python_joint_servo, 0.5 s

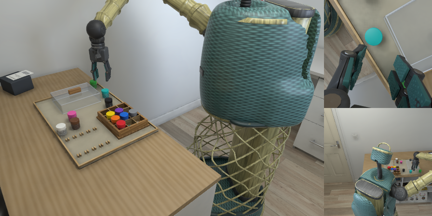R joints 126 38 48 114 111 64 -17, 671 -156 112, 0 0 -100, 98 -21 0, 51. Torso joints 558. Base. Camera 494 992 623, -10 -84 -53, -99 11 2
arm.servo_j([2.207, 0.667, 0.839, 1.995, 1.930, 1.121, -0.293])
arm.gripper.move(0.051)
torso.move(0.558)
base.move(0.000, 0.000, 0.000)

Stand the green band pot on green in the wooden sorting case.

arm.servo_j([2.160, 0.743, 0.787, 1.873, 1.894, 1.128, -0.457])
